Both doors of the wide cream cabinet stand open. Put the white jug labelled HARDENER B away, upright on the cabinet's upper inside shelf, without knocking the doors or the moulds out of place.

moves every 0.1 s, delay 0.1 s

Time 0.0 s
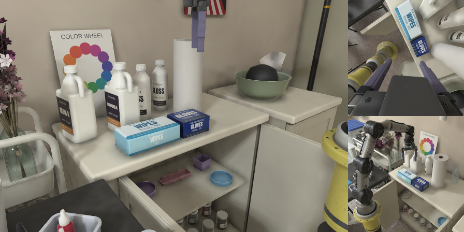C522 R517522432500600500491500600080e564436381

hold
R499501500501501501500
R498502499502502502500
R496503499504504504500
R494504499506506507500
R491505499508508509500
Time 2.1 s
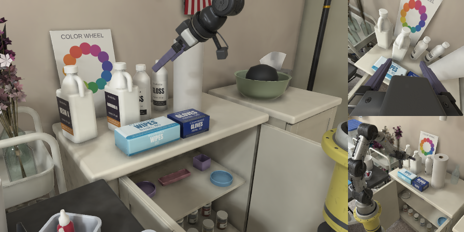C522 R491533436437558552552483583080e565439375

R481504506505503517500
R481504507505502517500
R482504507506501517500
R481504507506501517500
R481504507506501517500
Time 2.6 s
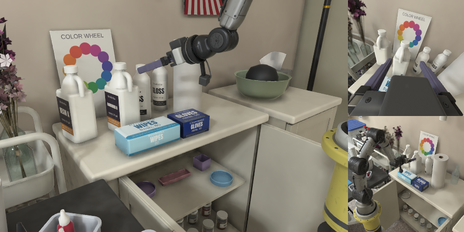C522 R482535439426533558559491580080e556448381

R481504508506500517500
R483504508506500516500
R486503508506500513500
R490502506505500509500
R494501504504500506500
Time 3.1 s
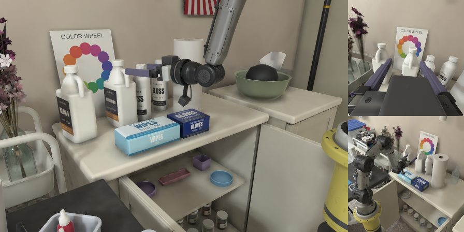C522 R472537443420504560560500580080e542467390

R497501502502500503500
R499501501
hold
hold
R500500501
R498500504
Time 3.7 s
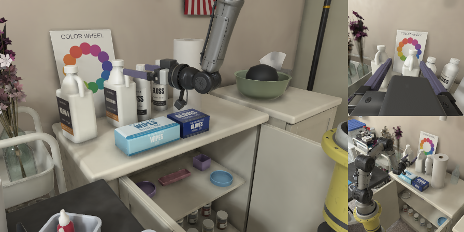C522 R471538444420500560560500580080e541469391

R495500509500501500500
R490499518500502500500
R486500526500502500500
R481500533500502500500
R477500536500502500500
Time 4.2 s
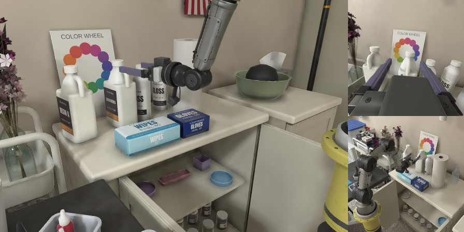C522 R466538453422500562562500578080e540471394

R474500533
R473500527500501500500
R475500521
R479500517
R483500514
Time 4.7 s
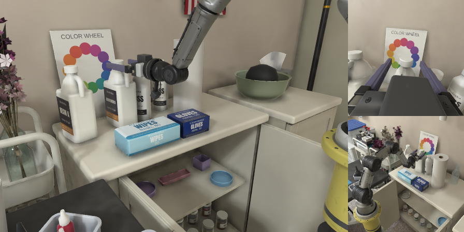C522 R451537470423500564564500577080e534480401

R487500511500500500496
R491500507
R495500504
R498500502
hold
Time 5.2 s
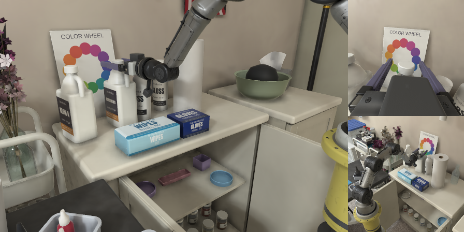C522 R447537473423500564564500577076e532483402

R500500500
R500500500500500500460
R500500500500500500460
R500500500500500500460
R500500500500500500460
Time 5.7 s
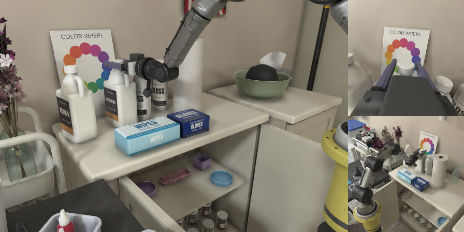C522 R447537474423500564564500577046e532483402

R500500499500500500460
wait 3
R499497499
R499493499
R500484499
R499474500
R498459501
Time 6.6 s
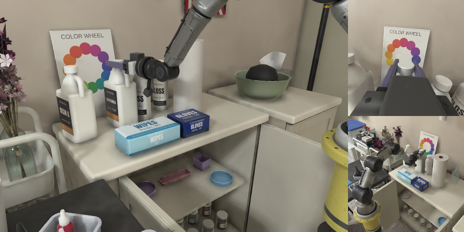C522 R447536473423503564564500577040e533480401

R498451502
R499453502
R500463501
R500473501
R499482500
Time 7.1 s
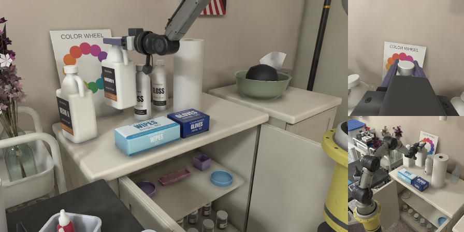C522 R447518473423501564564500577040e537470398

R499490500
R500493500
hold
hold
hold
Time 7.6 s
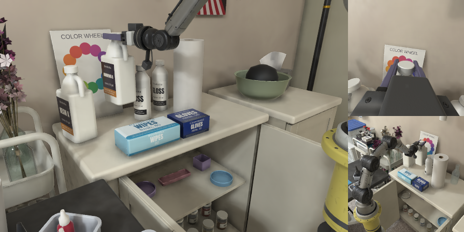C522 R447515473423500564564500577040e538468398

hold
R499495500
R499494500
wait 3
R503496497
R506496493
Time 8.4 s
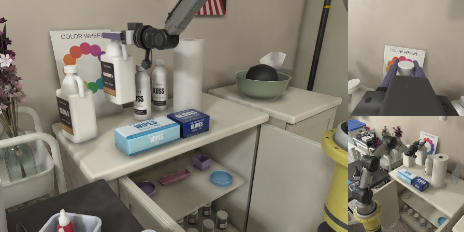C522 R447515473423500564564500577040e538467397

R511497487500499500500
R515496481
R521496473
R526495467501499501500
R532496463500498501500
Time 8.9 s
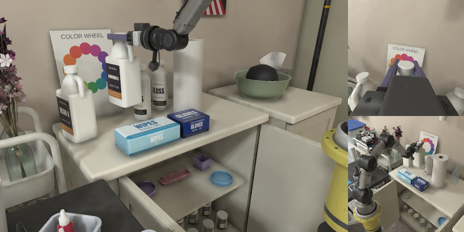C522 R455515463423501563563500577040e544460391

R536496462
R541496464
R544496468
R547497472502501501500
R549497475501502501500
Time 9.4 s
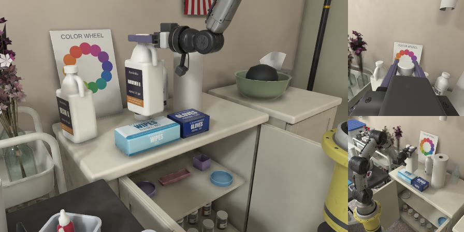C522 R475515445422501562562500578040e554452382

R550497477501503501500
R550497477501503501500
R550498477501504501500
R550501477501504501500
R548509478501504501500
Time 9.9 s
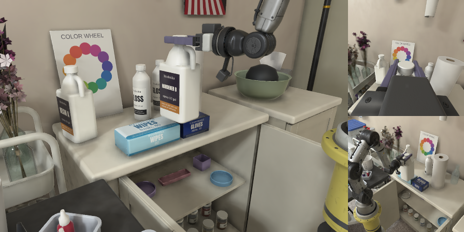C522 R504515430425501567567500575040e570445372

R544519480500504501500
R535533485500504501500
R524544490e475542529
R513552494e471552532
R505553497499501499500e477554523
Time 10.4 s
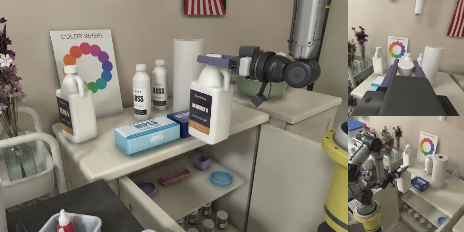C522 R523532422429499571571500571040e563463382

R501552499e481554517
R500552500
R500552500
R500552500
R500552500
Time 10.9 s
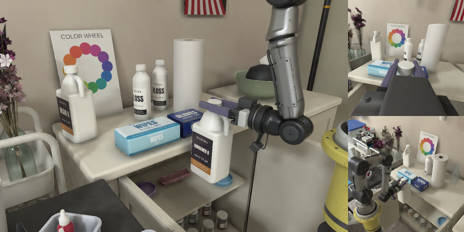C522 R523562422430498571571500570040e554496390

R500552500
R500552501
R499552502
R498552505
R496551510499501499500e497548507
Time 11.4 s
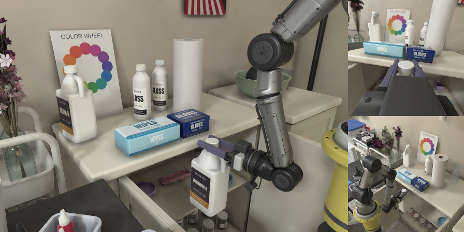C522 R523592422430498571571500570040e553526392

R493548518499502498500e495543510
R489543527499503499500
R485533537499504499500
R482522545498504499500
R479511550499504499500
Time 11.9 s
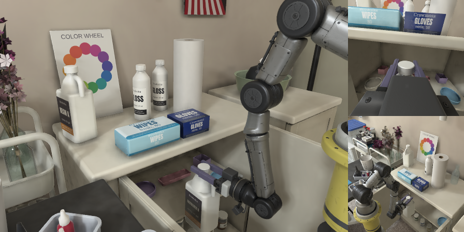C522 R519615433433499574574500567040e552544396

R479504552499504499500
R479499551499504500500
R480497549500504500500
R481497543500503500500
R484496538
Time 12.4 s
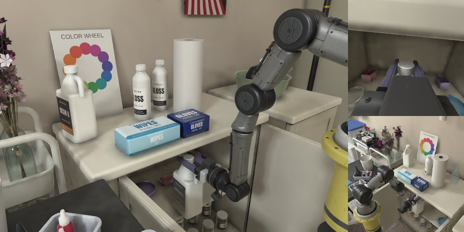C522 R507620461439499579579500561039e551549405

R487496531499502499500
R489495525
R492497518
R494498514
R497501508
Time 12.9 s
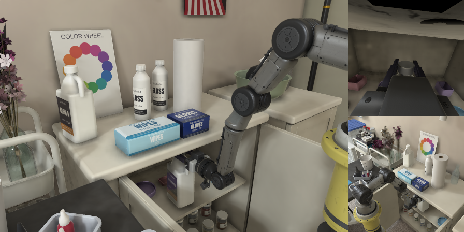C522 R502621474440500580580500560039e551551409

R498502503
R499502501
R499501501
R500500501
hold
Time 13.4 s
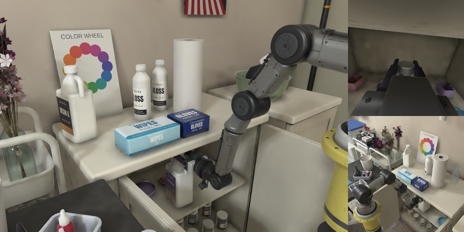C522 R501623475440500580580500560039e551554409

hold
R500502500500501500523
hold
R501503499499500499500
hold
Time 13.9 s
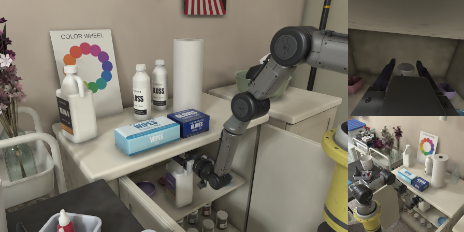C522 R501623476441499581581500559062e551554409

R502503498499500499517
R504502494
R507501489
R514500481
R521500472
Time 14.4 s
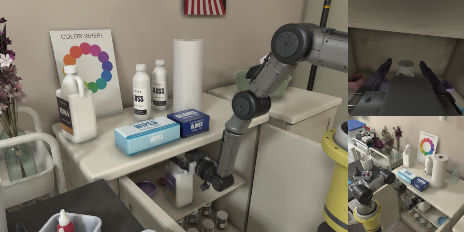C522 R504623472441500580580500559079e551553408

R526498465
R530498460
R532498457
R531498458
R527498463
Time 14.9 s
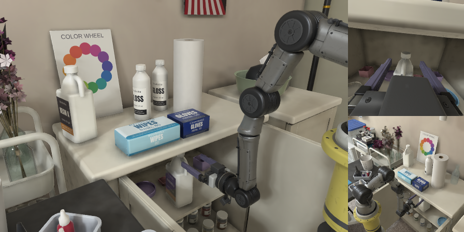C522 R519623451441501580580500559079e555549404

R523498469
R516498478
R510499487
R504500494
hold
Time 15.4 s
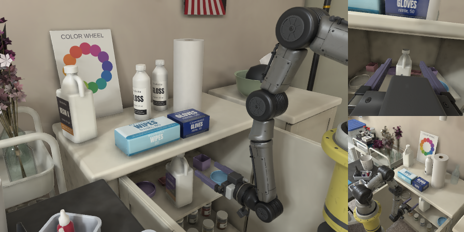C522 R529622439441500580580500559079e558550399

R500500500
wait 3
R500501500
R500502500
hold
hold
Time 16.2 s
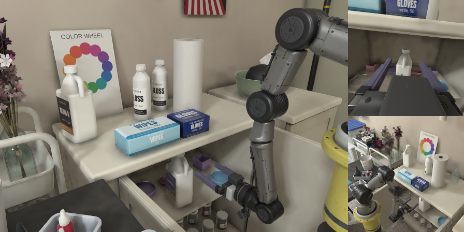C522 R529622439441500580580500559079e558550399

hold
hold
hold
hold
hold
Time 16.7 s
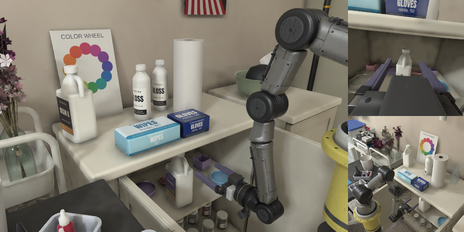C522 R529622439441500580580500559079e558550399

hold
hold
hold
hold
hold
